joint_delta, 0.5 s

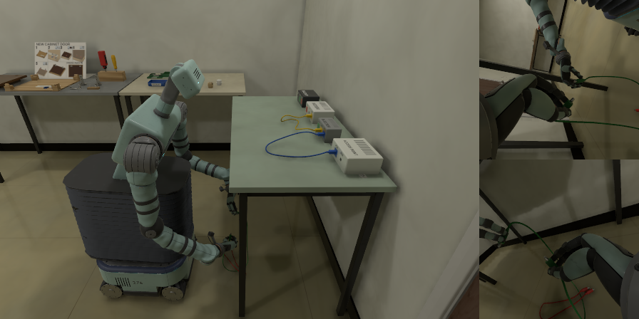R joints 23 4 -6 60 115 -45 -28, 447 -42 311, -5 93 -37, 99 0 -14, 8, tips 12 28 104, 20 49 105, 5 48 105. L joints 23 16 -13 92 88 -67 -93, 468 71 384, 41 -32 -85, 20 94 -26, 7, tips 13 -27 105, 20 -47 105, 5 -46 105. Torso joints 19. Base. Camera 528 -1039 1343, -3 87 -50, 100 4 0

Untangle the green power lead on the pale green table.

R518485496480491511491492t500511497i499495498m499494497 L499496506490522504470493t501487496i499506498m499507496 B500500500
